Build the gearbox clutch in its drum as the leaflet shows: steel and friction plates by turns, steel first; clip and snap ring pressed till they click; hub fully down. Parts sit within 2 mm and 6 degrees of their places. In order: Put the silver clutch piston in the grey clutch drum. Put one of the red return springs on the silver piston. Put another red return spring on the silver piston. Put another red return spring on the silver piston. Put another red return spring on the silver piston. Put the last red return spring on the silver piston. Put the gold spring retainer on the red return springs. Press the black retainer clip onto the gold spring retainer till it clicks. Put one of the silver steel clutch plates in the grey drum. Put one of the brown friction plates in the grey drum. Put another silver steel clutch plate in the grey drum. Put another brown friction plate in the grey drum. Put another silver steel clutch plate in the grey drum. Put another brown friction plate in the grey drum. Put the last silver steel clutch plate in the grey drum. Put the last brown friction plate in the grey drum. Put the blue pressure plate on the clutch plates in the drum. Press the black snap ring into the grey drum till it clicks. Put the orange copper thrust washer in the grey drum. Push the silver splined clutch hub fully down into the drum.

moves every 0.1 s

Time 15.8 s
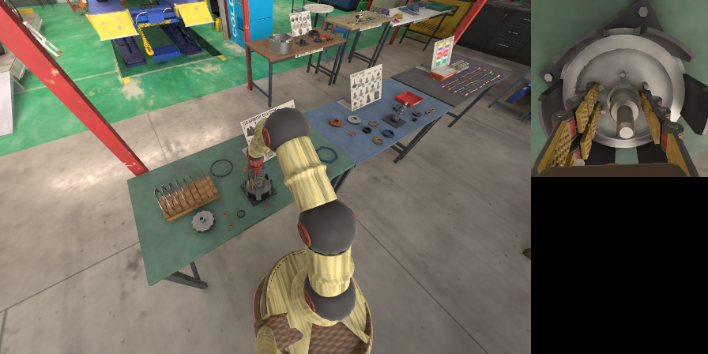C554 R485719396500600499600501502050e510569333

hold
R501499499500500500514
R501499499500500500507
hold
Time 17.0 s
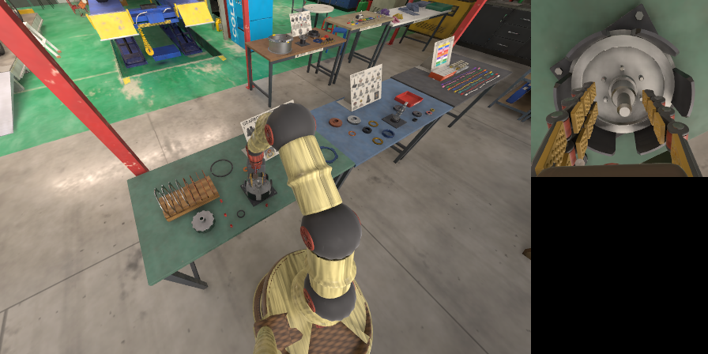C554 R484708396500600499600501503057e511564330

R501467499
R501478500
R501489501
hold
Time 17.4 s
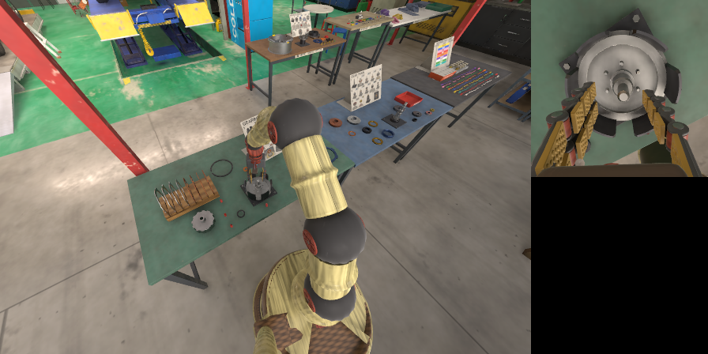C554 R484701396500600499600500503057e512559326

hold
hold
hold
R501498498
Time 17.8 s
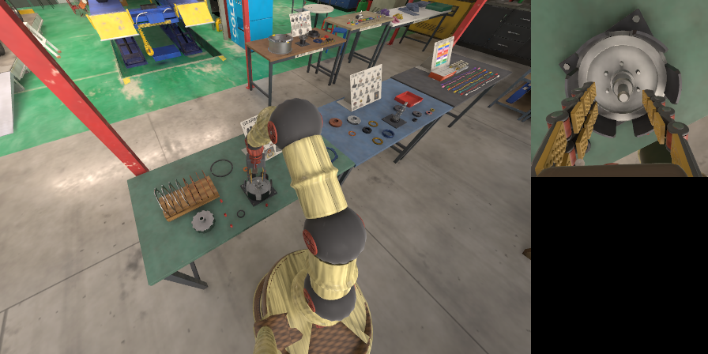C554 R484701396500600499600500503057e513559326

R501498498
R501498498
hold
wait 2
R490492495500496500471
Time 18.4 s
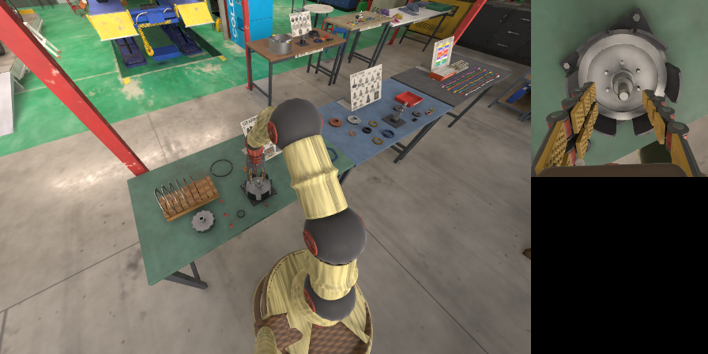C554 R484701396500600499600500503057e513559326

R477488490500492500500
R462490484500486500500
R452497479500481500500
R446503478500478500500
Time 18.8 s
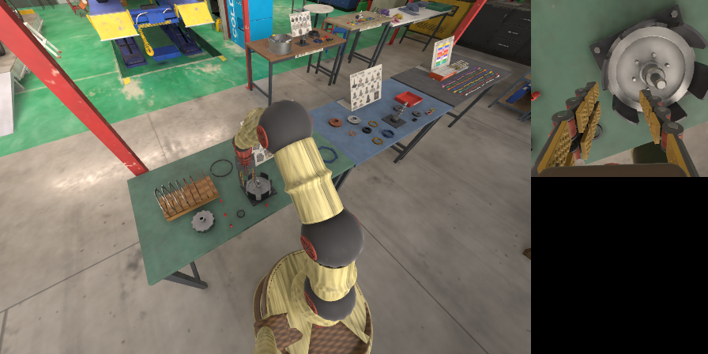C554 R469698390500600499598500522046e505558322

R446506478500476501500
R448508478500475501500
R450510479500476501500
R453514481500479501500
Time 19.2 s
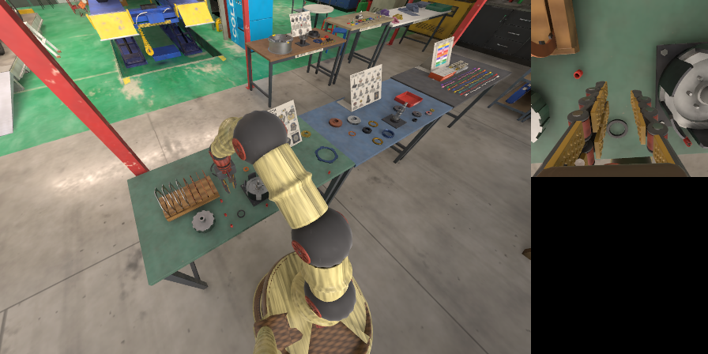C554 R447702381501600500584499554028e494562319

R460519483500482501500
R473521488500487501500
R485519493500491502500
R496512496
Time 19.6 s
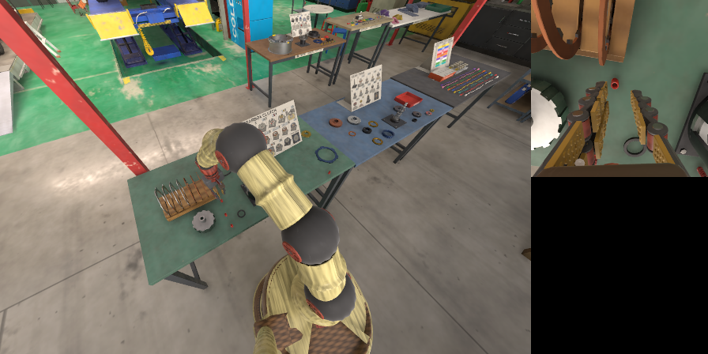C554 R434710376501600500571500570028e485568320

hold
hold
hold
R499511499
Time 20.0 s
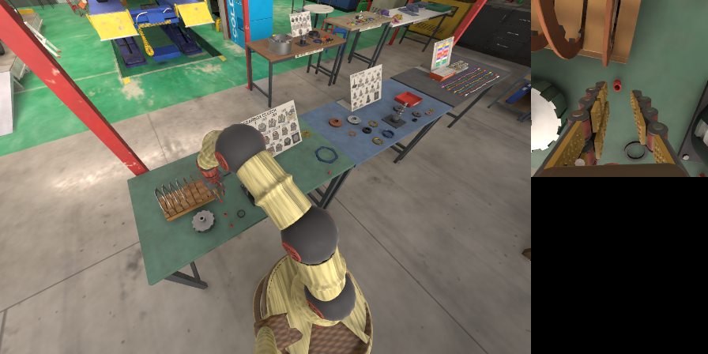C554 R433712376500600500570500571028e484569320

R498523499
R499525499
R500517500501499500500
R502508499
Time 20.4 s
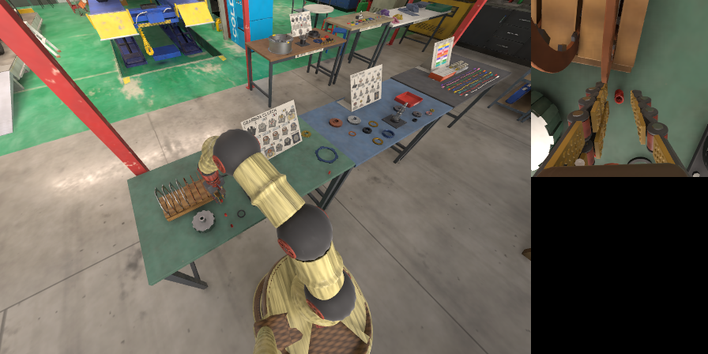C554 R433721376500600500570500571028e482575322

R502501498
hold
hold
hold
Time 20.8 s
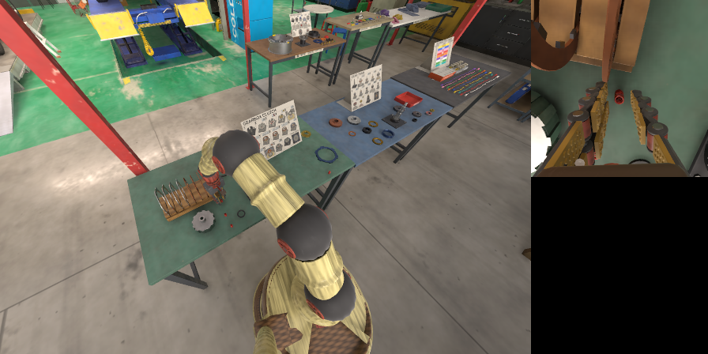C554 R432722376500600500570500571028e481575323

hold
hold
R501498500
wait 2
Re494503506
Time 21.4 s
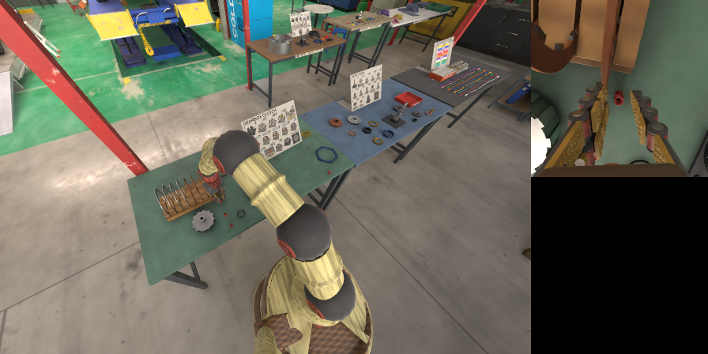C554 R432722376500600500570500571028e481575323

hold
R502499499500500500472
R502498498
hold
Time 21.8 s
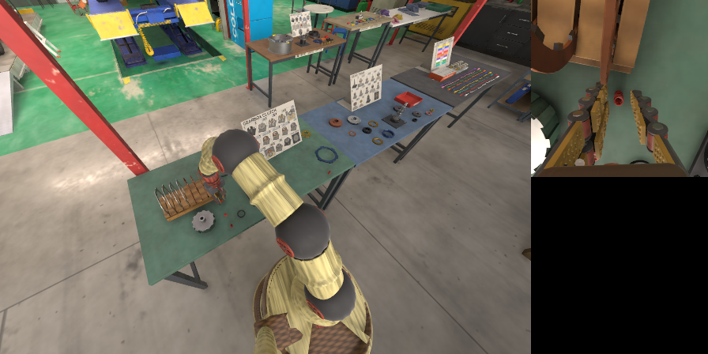C554 R433722376500600500570500571028e481575323

hold
hold
hold
hold
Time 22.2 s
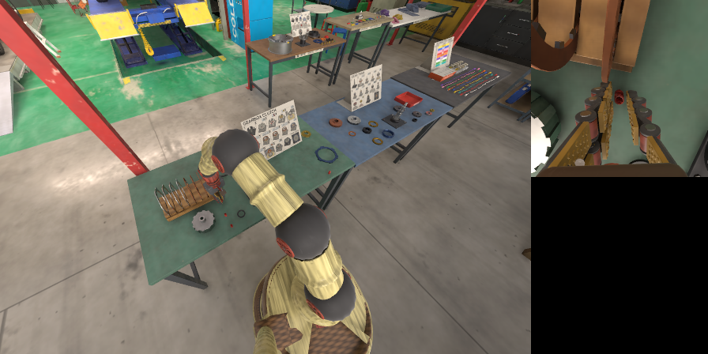C554 R433722376500600500570500571013e481575323

hold
hold
hold
hold
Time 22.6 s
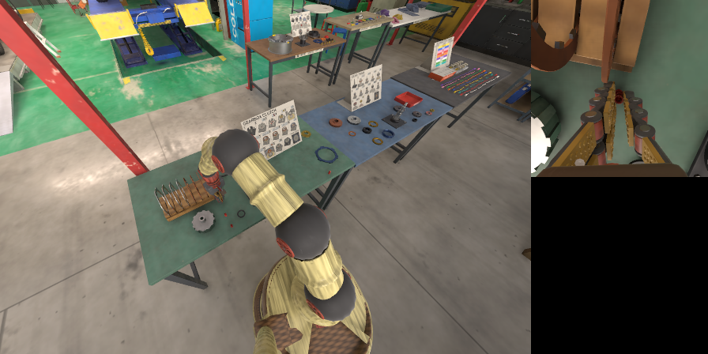C554 R433722376500600500570500571009e481575323

R502492499
R502484499500502500500
R503467498500508500500
R506453495500515500500
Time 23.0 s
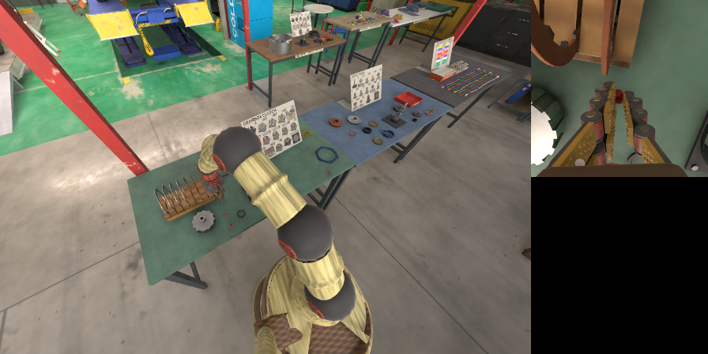C554 R433716375500600500573500568009e483571320

R512443490500521500500
R520444484500524500500
R528452477499527500500
R535463471499528500500
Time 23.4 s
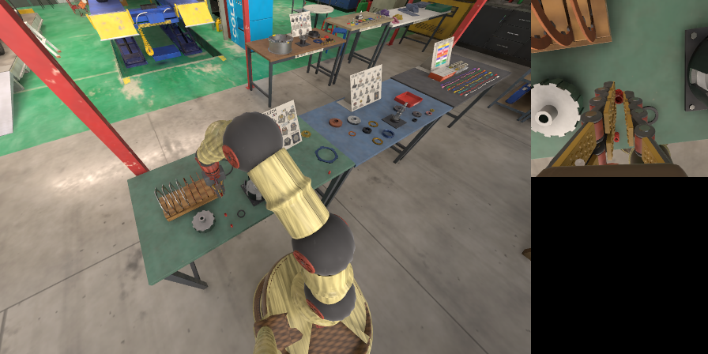C554 R440694369499600501592500540009e494555310

R539475467499529499500
R541484465499530499500
R542492465499530499500
R542497467499529499500
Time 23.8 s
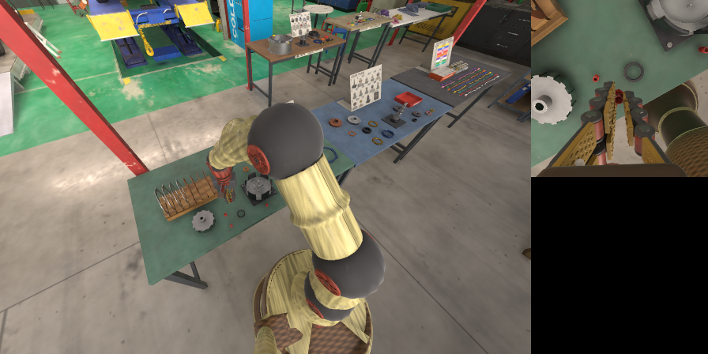C554 R456686355499600501600501498009e506544298

R544499471499529499500
R546499476499529500500
R547498489500530500500
R547499503499530499500
